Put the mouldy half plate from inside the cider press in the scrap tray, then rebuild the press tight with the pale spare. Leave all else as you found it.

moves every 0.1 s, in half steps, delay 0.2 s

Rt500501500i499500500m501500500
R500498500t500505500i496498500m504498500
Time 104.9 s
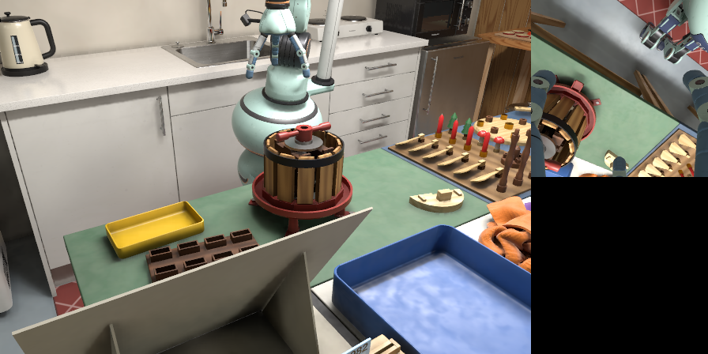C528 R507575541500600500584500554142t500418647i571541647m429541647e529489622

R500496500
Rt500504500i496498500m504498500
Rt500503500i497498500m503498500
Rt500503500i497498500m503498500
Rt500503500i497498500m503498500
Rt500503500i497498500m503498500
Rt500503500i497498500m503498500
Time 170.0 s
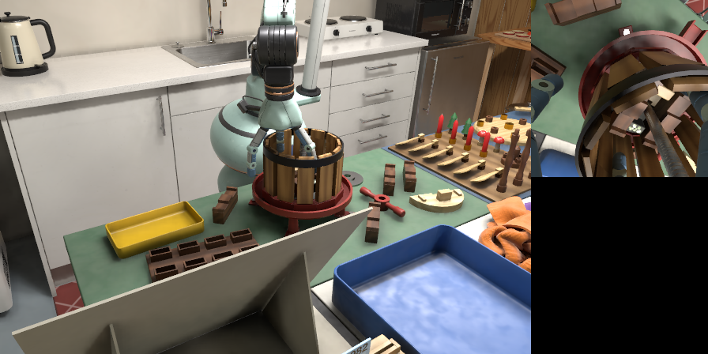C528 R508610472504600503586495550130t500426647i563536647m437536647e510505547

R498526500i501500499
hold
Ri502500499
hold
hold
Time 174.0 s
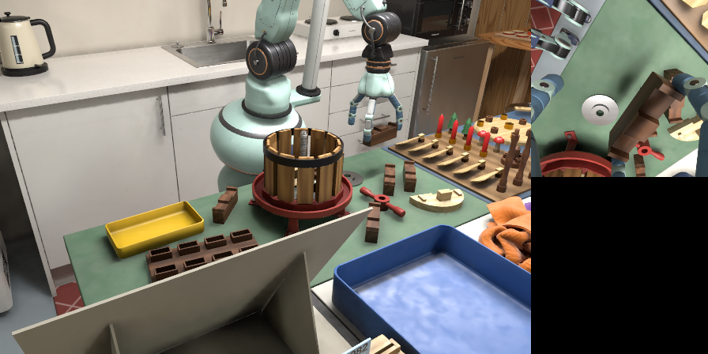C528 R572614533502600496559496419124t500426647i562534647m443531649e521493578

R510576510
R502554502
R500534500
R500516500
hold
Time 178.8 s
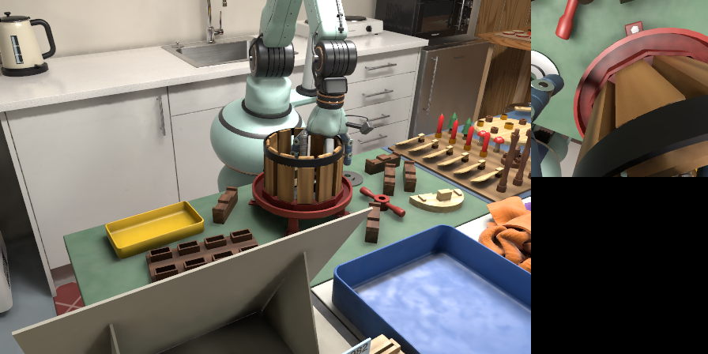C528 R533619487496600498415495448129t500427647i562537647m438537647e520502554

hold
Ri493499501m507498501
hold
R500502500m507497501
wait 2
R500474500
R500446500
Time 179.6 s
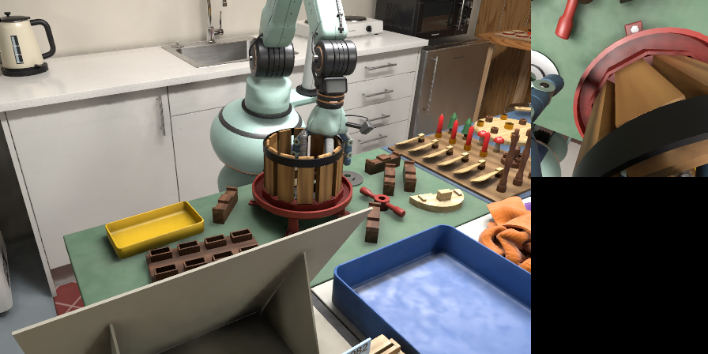C528 R533619487496600498415495448125t500427647i560534647m440534647e520502554

R500424500
R500412500
R500408500
R500410500
R502414500500498500500
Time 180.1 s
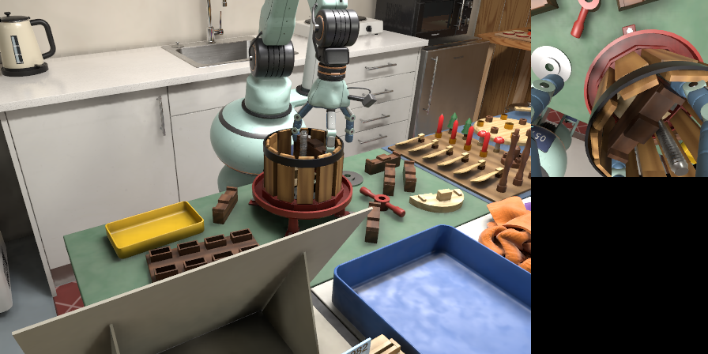C528 R533601488496600498415495448125t500427647i560534647m440533647e518498562

R506428506500492500500
R519460533500476500500
R534494559502456500500
R548526581502440500500
R556548593500430500500
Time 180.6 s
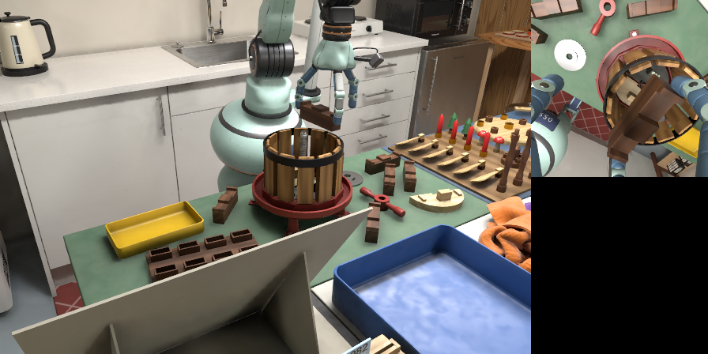C528 R536584493497600497423495437125t500427647i560534647m440533647e516494572

R558560598500426500500
R558564596502428498500
R556568593502430498500
R554572591502432500500
R554578591502432500500
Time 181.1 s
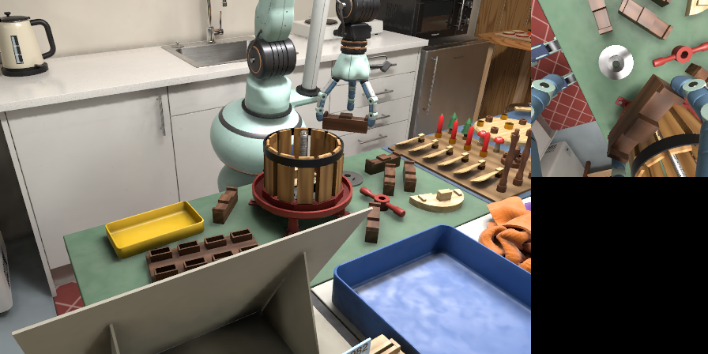C528 R551599518499600495478495403125t500427647i560534647m440533647e514491583

R552582587502436498500
R548586581502438498500
R542588571502446498500
R529580549502464498500
R513570524500482498500
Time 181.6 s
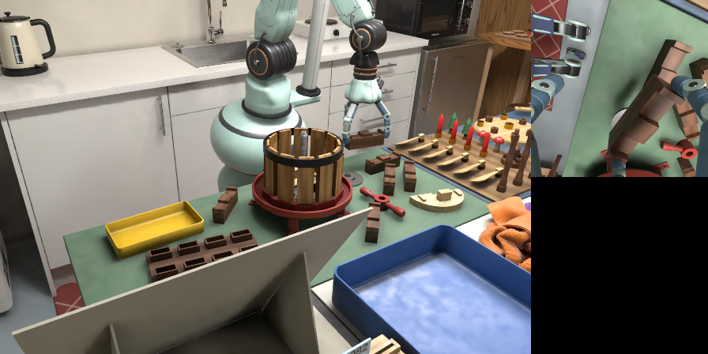C528 R565621541501600496539496408125t500427647i560534647m440533647e519492580

R504552508500494498500
R502534502
R500518500
hold
hold
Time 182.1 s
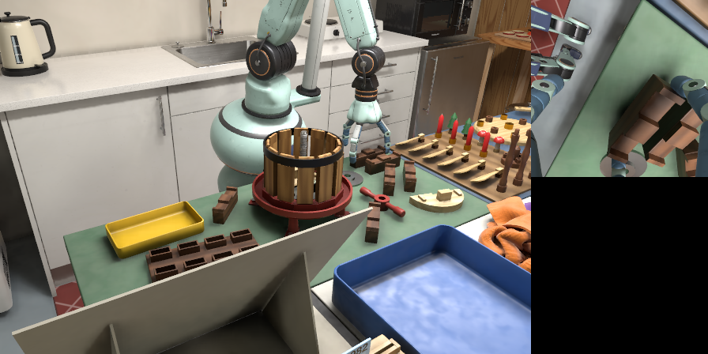C528 R568636547502600496550496414125t500427647i560534647m440533647e531497572

Ri495499501m505499501
Ri498500500m502500500
Rt500499500i501501500m499501500
R500496500t500498500i502501500m498501500
R500476500
R500450496500504500500
R490424482500522500500i501501500m499501500
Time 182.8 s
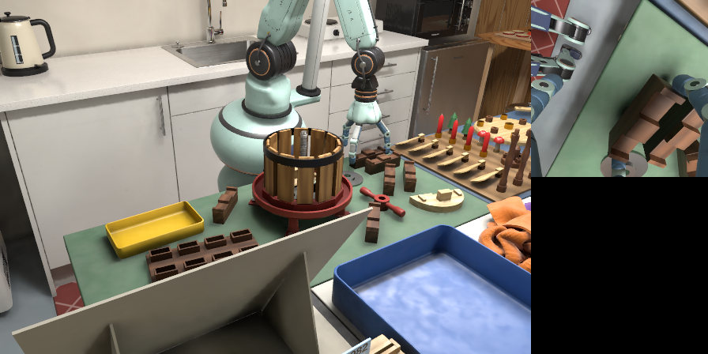C528 R568635546502600496550496414128t500425647i562535647m438534647e532497572

R481408463500544500500t500501500m499502500
R470410441500566500500i501501500
R462416425498584500500t500502500
R458426417498594502500t500501500i500501500
R456434415498598502500
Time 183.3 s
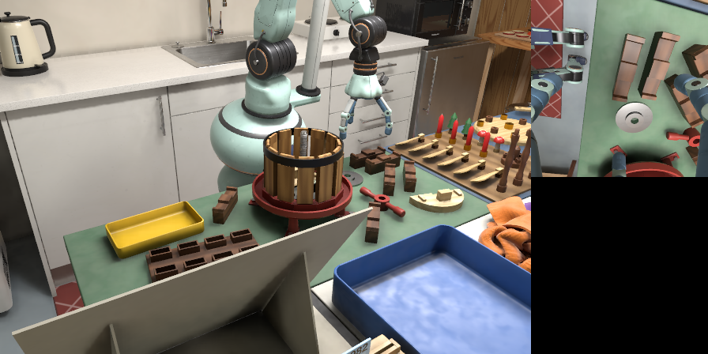C528 R563613537501600495513495401131t500426647i563536647m437536647e518491582

R456442415498598504500
R456448415498598504500
R456452413496600504500
R456456415496598504500
R454460413498598504500
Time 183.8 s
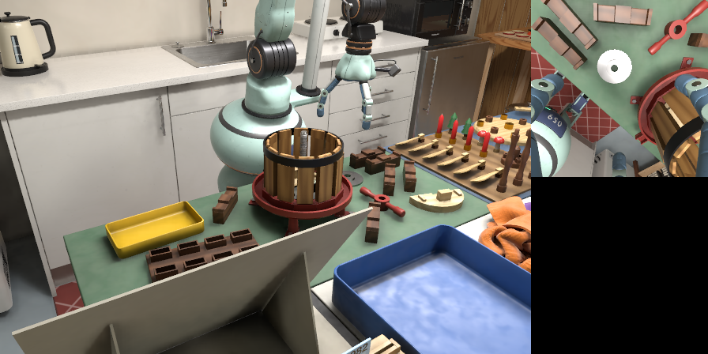C528 R551596514496600496429494430130t500426647i563537647m437536647e515491582

R456464415498596504500
R456470415498596504500
R454474415500598504500
R456480415500596504500
R456488417498596504500
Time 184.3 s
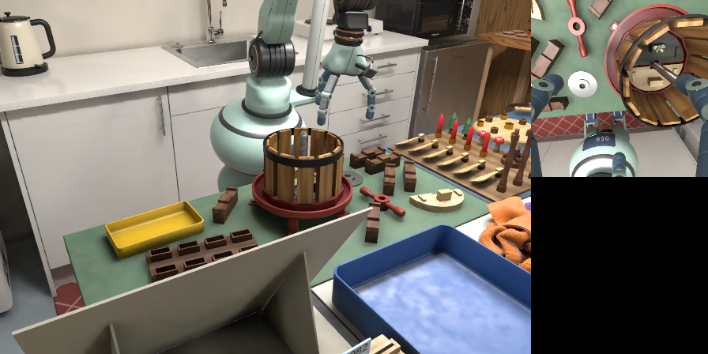C528 R538585491492600502402491516130t500426647i563537647m437536647e518495569

R458502423498590502500
R464518433500578502500
R477530455500552502500
R489534478500526502500
R496522494498510500500
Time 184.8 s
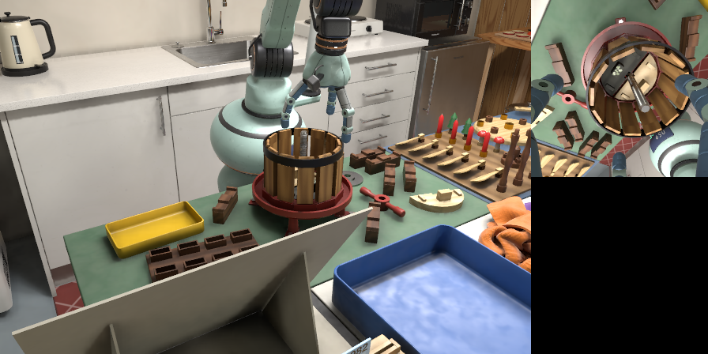C528 R527586470494599509444489582130t500426647i563537647m437536647e518505550

R498508498498502500500
R500500500
hold
hold
hold
Rt500497500i492495502m509495502
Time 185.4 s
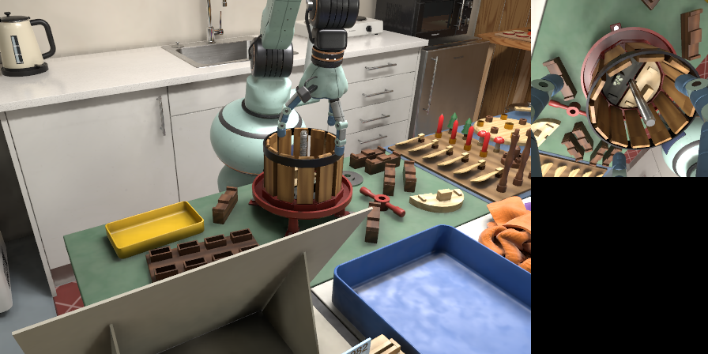C528 R526589468495599509451490586130t500426647i563537647m437536647e517507546

Rt500487495i490494502m510495502
Rt500486494i490494502m510494502
Rt500486494i490494502m510494502
Rt500487493i490494501m510494501
Rt500490495i490494501m510494501
Rt500492495i490494500m510494500
